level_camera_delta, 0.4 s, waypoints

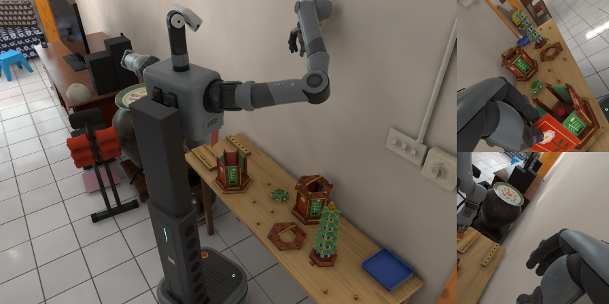R 271 595 1515, 1 100 0, -44 0 90, 38, tips 17 20 123, 26 74 125, 6 74 124, -13 40 67. L -115 1037 1634, 0 100 4, -77 -3 64, 0, tips 17 -39 124, 24 -55 124, 6 -54 125, -14 -42 57. Base. Camera 1345, -3 59 80, 100 4 0

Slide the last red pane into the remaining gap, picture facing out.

R500500500500500500501t500500500i500500500m500499500r500500500 L529495477499569505500t502485494i499507497m500508496r500501501 B500500500
